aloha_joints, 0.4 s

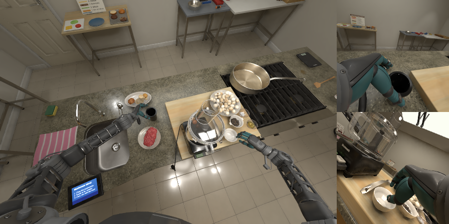R joints 7 56 -33 55 -22 60 58, 454 -453 1062, 35 42 -84, 53 64 55, 26, tips 15 26 124, 21 67 125, 4 68 125, -12 68 122. L joints 13 45 -46 89 5 -21 102, 552 230 1067, 29 -60 -75, -90 -43 0, 96, tips 15 12 123, 21 -104 125, 4 -106 125, -12 -106 122. Torso joints 709. Base. Camera 219 10 1851, 41 7 -91, 17 -99 0
[0.223, 0.794, -0.808, 1.553, 0.081, -0.359, 1.789, 1.00, 0.015, 0.012, 0.123, 0.021, -0.104, 0.125, 0.004, -0.106, 0.125, -0.012, -0.106, 0.122, 0.117, 0.972, -0.577, 0.956, -0.381, 1.048, 1.005, 0.27, 0.015, 0.026, 0.124, 0.021, 0.067, 0.125, 0.004, 0.068, 0.125, -0.012, 0.068, 0.122, 0.709, 0.000, 0.000, 0.000]

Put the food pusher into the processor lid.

[0.235, 0.661, -0.797, 1.423, 0.011, -0.334, 1.769, 1.00, 0.015, 0.012, 0.123, 0.020, -0.105, 0.125, 0.004, -0.106, 0.126, -0.012, -0.106, 0.122, 0.118, 0.971, -0.577, 0.955, -0.381, 1.049, 1.005, 0.28, 0.015, 0.025, 0.124, 0.021, 0.068, 0.125, 0.004, 0.068, 0.125, -0.012, 0.068, 0.121, 0.709, 0.000, 0.000, 0.000]
